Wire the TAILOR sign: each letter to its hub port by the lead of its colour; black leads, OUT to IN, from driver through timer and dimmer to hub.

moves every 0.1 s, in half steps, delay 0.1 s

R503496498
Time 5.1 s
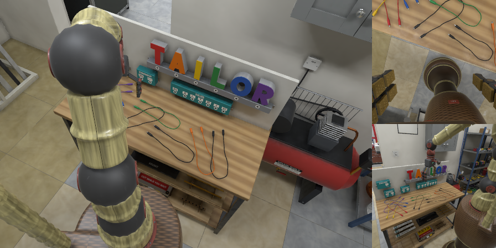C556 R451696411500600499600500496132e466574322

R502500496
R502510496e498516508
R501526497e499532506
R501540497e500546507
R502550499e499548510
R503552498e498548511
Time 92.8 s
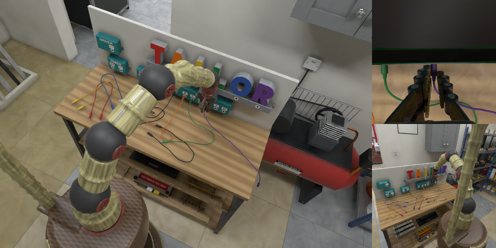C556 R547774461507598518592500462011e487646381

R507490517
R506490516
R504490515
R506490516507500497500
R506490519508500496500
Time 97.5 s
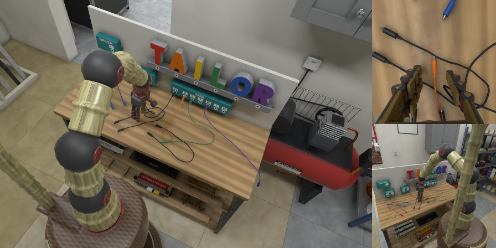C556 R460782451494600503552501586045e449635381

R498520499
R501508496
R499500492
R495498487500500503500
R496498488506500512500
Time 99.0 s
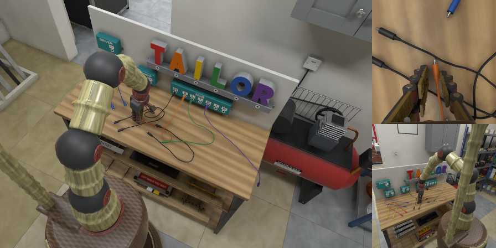C556 R459786449489599506553501585022e451636381

hold
hold
hold
R501500498
hold
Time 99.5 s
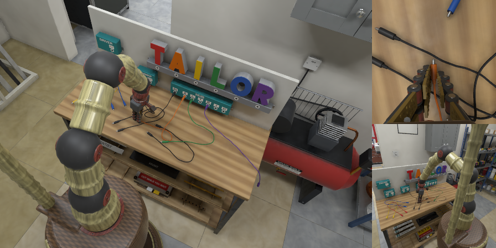C556 R459787449489599506553501585011e452636381

hold
hold
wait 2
R501472498
R503442500503502500500
R512410504502512501500
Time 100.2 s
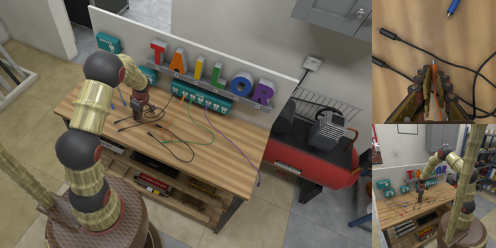C556 R459782450489599507553500585011e451633377

R524396507502528501500
R541400519502548504500
R552412527502564504500
R565430533502572504500
R572438541503574502500
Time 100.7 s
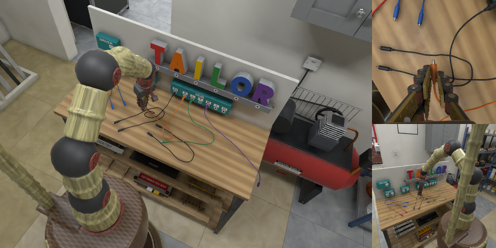C556 R469760455491599513583500555011e452625368

R576444541504574501500
R577446540506576499500
R577448540506576499500
R577450544506574499500
R573456549506572499500
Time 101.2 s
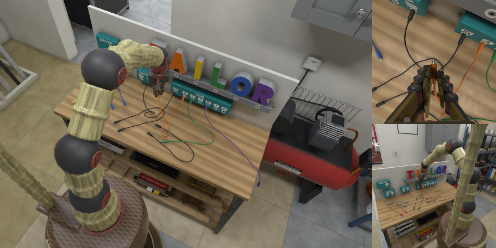C556 R487748465500598519600500499011e455623368

R568464553507566497500
R554474552504546498500
R538482546504524498500
R520492527
R507494507501502498500
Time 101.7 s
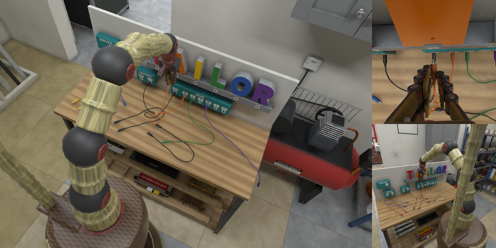C556 R500742478510598520591499459011e459627375

hold
hold
hold
R501500498
hold
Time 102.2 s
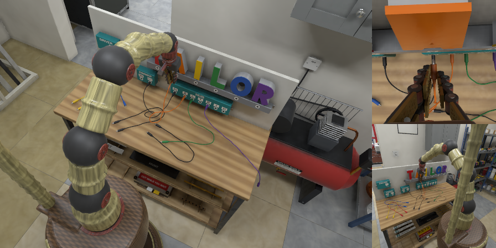C556 R501742479510597520591499459011e459627376

R502498497
R503498495
hold
hold
hold
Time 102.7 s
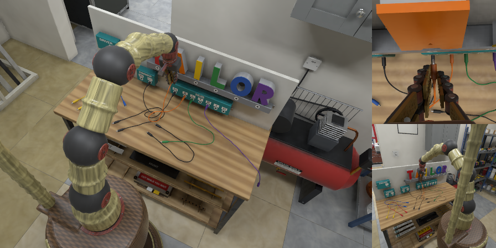C556 R501742479510597520591499459011e459628376

hold
hold
R503492507495500504500
R506490516490498508500
R508492520
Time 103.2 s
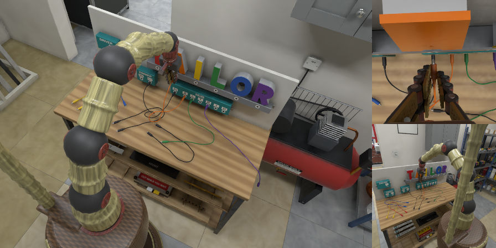C556 R501741480509598518591499459011e460628377

R510496514
R505494506503500500500
R505490503507500497500
R505490503510500497500
R503490502511500495500
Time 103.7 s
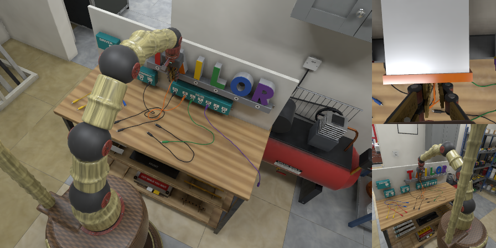C556 R502742483507598517592500460011e462630381

hold
hold
hold
R506488509506500499500
R508486516507502497500
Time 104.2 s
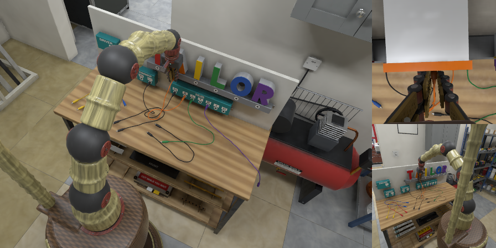C556 R502742483508598519592500460011e461630380

R510486517
R510488517
R510488514507500497500
R508488516
R509488519508500496500
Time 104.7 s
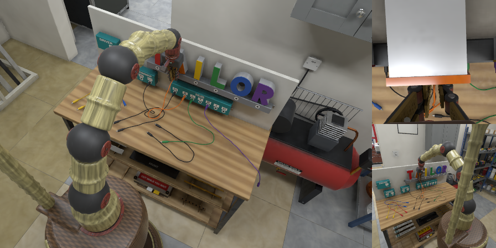C556 R503741484508598520591500459011e462631381

hold
hold
R504490508512498496500
R501490498515498496511
R500490497
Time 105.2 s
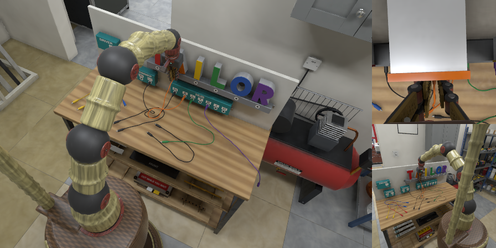C556 R503741484509597522592500460011e462631381

hold
hold
hold
R500492497
R497490493
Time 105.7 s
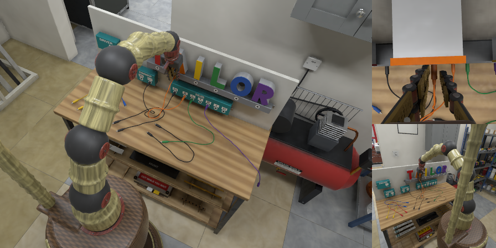C556 R503741484510596525592500460022e460629378

R488476482
R471464468500502500524
R441466456500512500500
R414484452499526502500
R408508467499546502500
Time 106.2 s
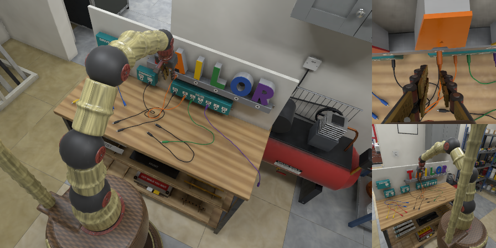C556 R494736478512596525589501455022e456624371

R420522485498564503500
R431538498497574505500
R434542503497574505500
R434542503498574503500
R434540500499574504500
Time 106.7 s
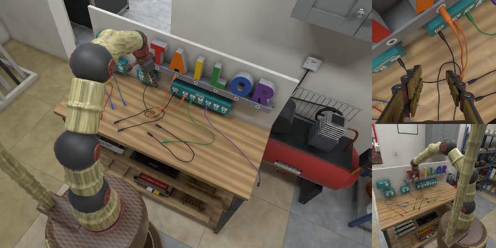C556 R475744476521597513551500414046e447625374

R434538500501576506500
R434540500501574506500
R433542502501574506500
R433542502501574506500
R433542502501574506500
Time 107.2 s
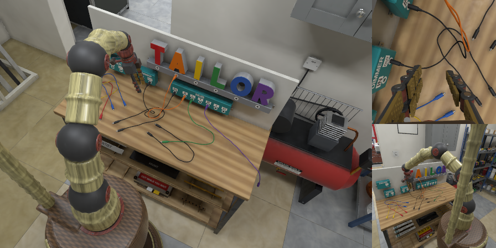C556 R456756477521598497482500402046e439634388

R433540502502574504500
R433544502502574504500
R437546502504574505500
R446552501504572505500
R454554502505566503500
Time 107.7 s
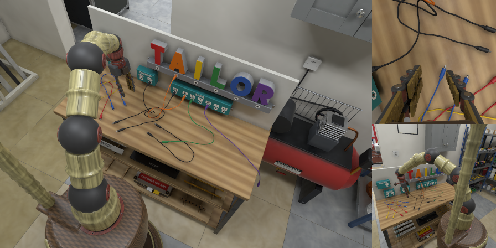C556 R441767478514598487431501428046e435642396

R470554501503550502500
R483548503502534501500
R496528499502518501500
R498508499
hold
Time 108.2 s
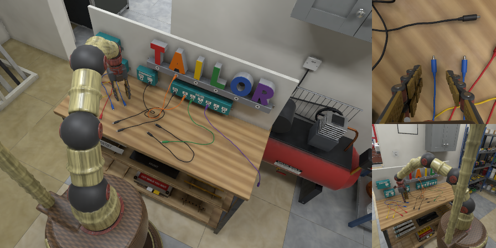C556 R435778479509598484411501455046e433650402

hold
hold
R501498498
hold
R502494497
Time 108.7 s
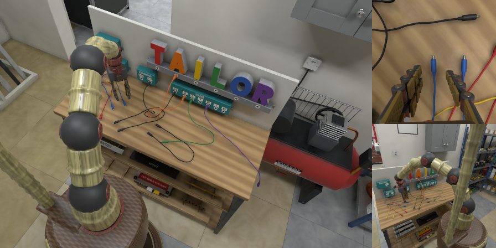C556 R435778479509598485411501455046e433650402

hold
hold
hold
R501514498503500502476
R501532498507500505500
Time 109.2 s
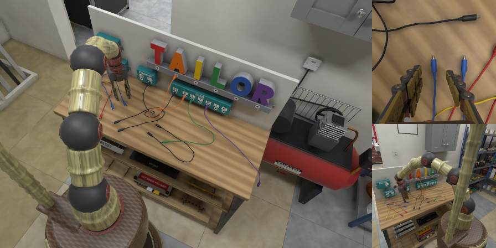C556 R435778479508599485411501455046e433649402

R501542496
R501536496503500502500
R500524497
R501510498502500501500
R500504497
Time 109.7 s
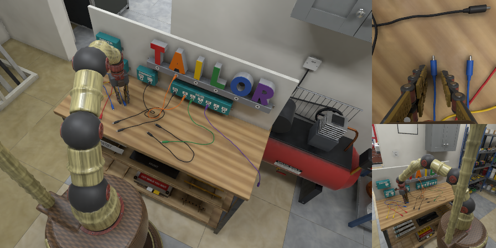C556 R435787479506599488411500455023e434653403

hold
hold
R501502496499500502478
hold
hold
hold
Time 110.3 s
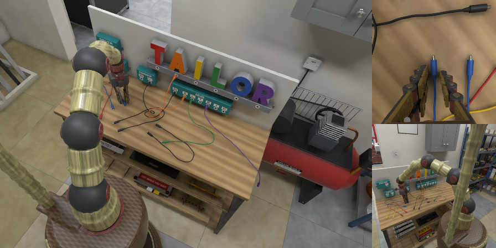C556 R435787479506599489411500455022e434653403

hold
hold
hold
hold
hold
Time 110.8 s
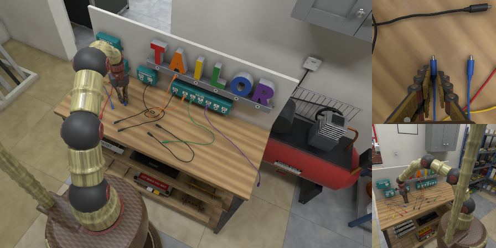C556 R435787479506599489411500455011e434653403

hold
R499472494
R499442494500498500500
R498402499500494500500
R498386499498490499500
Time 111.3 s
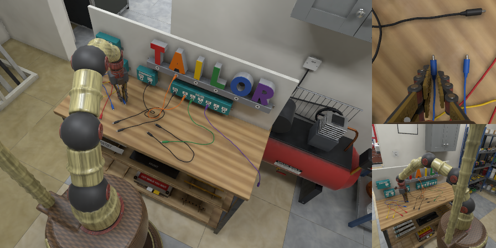C556 R435777479506599489411500453011e434647400

R496376502498484499500
R494376501498478499500
R493376503498474499500
R492376504498472499500
R489376505497472500500
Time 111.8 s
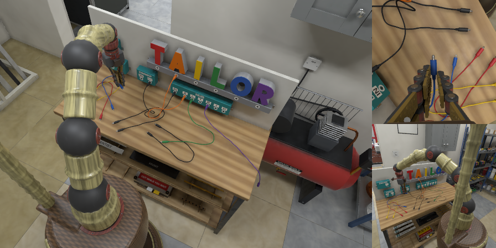C556 R433750480508599489420500440011e433637392

R489376505499474502500
R489378505500474500500
R489378505498474499500
R488376504498472499500
R488378506498472499500
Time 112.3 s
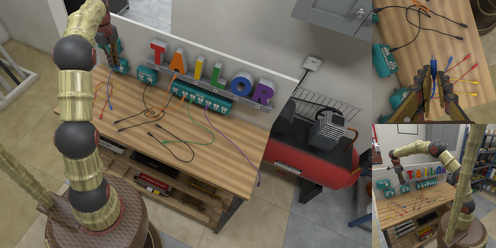C556 R430720482511599491437500423011e432629385

R489378505498474499500
R489380505498474499500
R489378505500474500500
R489378505500474500500
R489378502500474500500
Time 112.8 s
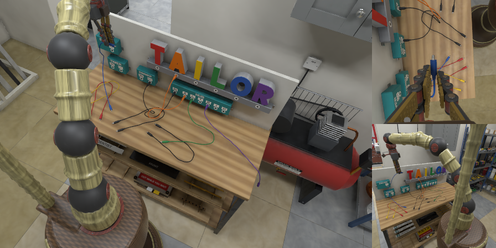C556 R427689484513599493457500410011e430625383

R490380503498472499500
R497380500498472499500
R509382494498474499500
R531390480501474498500
R555402468501474498500
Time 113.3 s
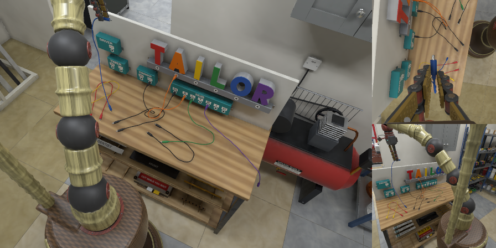C556 R426659485515599496479500402011e428627388

R579424453500472500500
R595448445498472499500
R604474439500474497500
R604488439500474497500
R604494439501474498500
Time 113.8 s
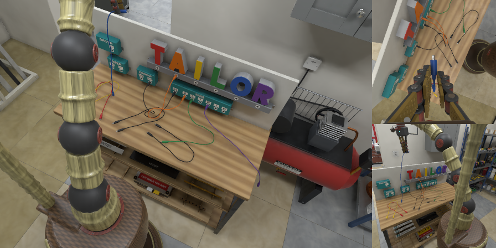C556 R451646471516599501506500400011e438616373

R605498442501474498500
R606496440500474497500
R606496440500472497500
R606496440500472497500
R605496437500474497500
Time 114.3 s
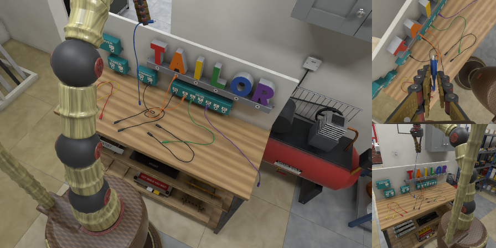C556 R474646459516599505527500404011e444610359

R605496437500474497500
R604496439500474497500
R606496440500474497500
R606496440500474497500
R607496438500472497500
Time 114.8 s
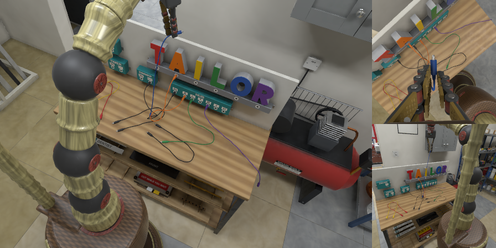C556 R501645444515599508548500413011e449607347

R607498438500472497500
R606496440501474498500
R604498439500474497500
R604496439500474497500
R604498439500474497500
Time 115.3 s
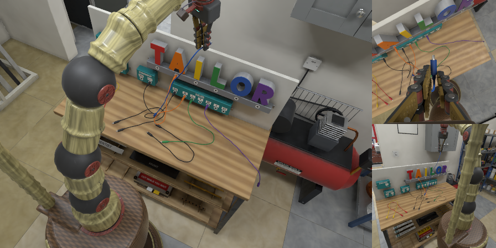C556 R530646427513598513570500428011e456607342

R605504442500474497500
R602516445500472497500
R595536452500472497500
R585558462500474497500
R565584477498476499500
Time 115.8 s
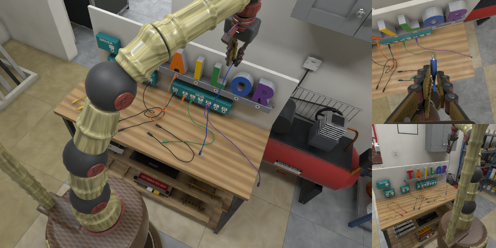C556 R554651416510598516584500445011e465609342

R543600494500478497500
R518610510500482497500
R499612519501488498500
R491612523
R493614524
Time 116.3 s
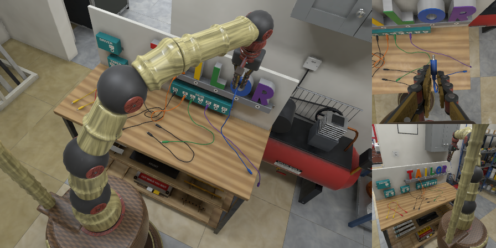C556 R562681417508598517591500459011e471613343

R493614524
R493614524
R493612524
R492612526501498498500
R490614525
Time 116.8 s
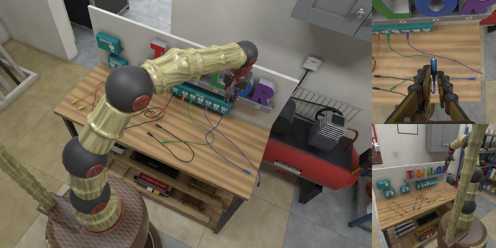C556 R562708422508598517591500459011e474616347

R493614524
R493614524
R496612527
R498612530
R500612534
